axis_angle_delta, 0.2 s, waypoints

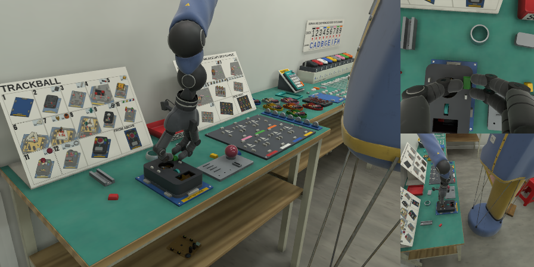R 612 -16 47, 25 -6 -97, -30 -95 -2, 13, tips 0 -20 159, 15 15 159, -15 16 159. Camera 165 733 483, 40 -83 -38, -90 -44 3

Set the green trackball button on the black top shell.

position: 0.0 0.0 0.0; gripper: 1.8; thumb: 0.0 -0.2 0.0; index: 0.0 0.2 0.0; middle: 0.0 0.3 0.0
